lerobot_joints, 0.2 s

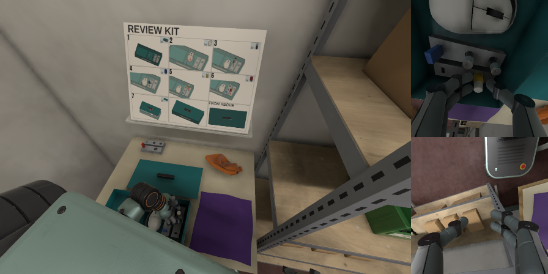R joints -46 5 135 0 -79 -84, 219 -260 879, 18 -5 -98, 4 100 -4, 39, tips 0 -29 146, 12 27 147, -12 27 147. L joints -35 15 123 28 -76 -150, 262 215 852, 15 -29 -95, 91 41 2, 23, tips 0 21 146, 12 -20 147, -12 -19 147. Torso joints 839. Base. Head 22 50. Camera 121 29 1596, 60 24 -77, 37 -93 0
{"right_j1.pos": -45.6, "right_j2.pos": 5.5, "right_j3.pos": 135.0, "right_j4.pos": 0.4, "right_j5.pos": -79.2, "right_j6.pos": -83.5, "right_grip.pos": 31, "right_thumb_x.pos": 0.0, "right_thumb_y.pos": -28.8, "right_thumb_z.pos": 145.6, "right_index_x.pos": 11.5, "right_index_y.pos": 27.4, "right_index_z.pos": 146.9, "right_middle_x.pos": -11.5, "right_middle_y.pos": 27.4, "right_middle_z.pos": 146.9, "left_j1.pos": -35.3, "left_j2.pos": 15.2, "left_j3.pos": 123.4, "left_j4.pos": 28.2, "left_j5.pos": -76.4, "left_j6.pos": -149.9, "left_grip.pos": 18, "left_thumb_x.pos": 0.0, "left_thumb_y.pos": 20.7, "left_thumb_z.pos": 145.6, "left_index_x.pos": 11.5, "left_index_y.pos": -19.8, "left_index_z.pos": 147.0, "left_middle_x.pos": -11.5, "left_middle_y.pos": -19.5, "left_middle_z.pos": 146.7, "t1.pos": 838.7, "forward.pos": 0.0, "left.pos": 0.0, "turn_left.pos": 0.0, "pan.pos": 22.0, "tilt.pos": 50.0}

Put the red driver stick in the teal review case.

{"right_j1.pos": -45.6, "right_j2.pos": 5.4, "right_j3.pos": 135.0, "right_j4.pos": 0.3, "right_j5.pos": -79.2, "right_j6.pos": -83.6, "right_grip.pos": 31, "right_thumb_x.pos": 0.0, "right_thumb_y.pos": -28.6, "right_thumb_z.pos": 145.7, "right_index_x.pos": 11.5, "right_index_y.pos": 28.5, "right_index_z.pos": 146.8, "right_middle_x.pos": -11.5, "right_middle_y.pos": 28.5, "right_middle_z.pos": 146.8, "left_j1.pos": -35.5, "left_j2.pos": 18.1, "left_j3.pos": 127.6, "left_j4.pos": 29.8, "left_j5.pos": -79.0, "left_j6.pos": -146.4, "left_grip.pos": 18, "left_thumb_x.pos": 0.0, "left_thumb_y.pos": 20.8, "left_thumb_z.pos": 145.6, "left_index_x.pos": 11.5, "left_index_y.pos": -20.1, "left_index_z.pos": 146.9, "left_middle_x.pos": -11.5, "left_middle_y.pos": -18.8, "left_middle_z.pos": 146.7, "t1.pos": 838.7, "forward.pos": 0.1, "left.pos": 0.1, "turn_left.pos": 0.0, "pan.pos": 22.0, "tilt.pos": 50.0}
